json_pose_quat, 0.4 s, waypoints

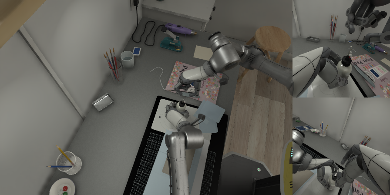R 553 -174 193, -1 28 -96, 98 18 5, 17, tips 16 26 122, 18 71 124, 7 47 81, -11 43 71. L 557 -169 65, -12 -72 -68, -99 16 0, 42, tips 13 -19 134, 25 -76 136, 7 -77 135, -11 -71 131. Camera 556 290 964, 17 -45 -88, -94 -35 0
{"right": {"position": [0.553, -0.174, 0.193], "rotation": [0.094, -0.631, -0.763, -0.108], "gripper": 0.017, "thumb": [0.016, 0.026, 0.122], "index": [0.018, 0.071, 0.124], "middle": [0.007, 0.047, 0.081], "ring": [-0.011, 0.043, 0.071]}, "left": {"position": [0.557, -0.169, 0.065], "rotation": [0.302, 0.593, -0.700, 0.259], "gripper": 0.042, "thumb": [0.013, -0.019, 0.134], "index": [0.025, -0.076, 0.136], "middle": [0.007, -0.077, 0.135], "ring": [-0.011, -0.071, 0.131]}}

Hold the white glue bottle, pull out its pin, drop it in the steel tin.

{"right": {"position": [0.553, -0.173, 0.188], "rotation": [0.063, -0.579, -0.811, -0.049], "gripper": 0.009, "thumb": [0.017, 0.032, 0.122], "index": [0.018, 0.067, 0.123], "ring": [-0.011, 0.044, 0.071]}, "left": {"gripper": 0.027, "thumb": [0.012, -0.050, 0.126], "index": [0.023, -0.060, 0.132], "middle": [0.006, -0.065, 0.131], "ring": [-0.011, -0.068, 0.130]}}
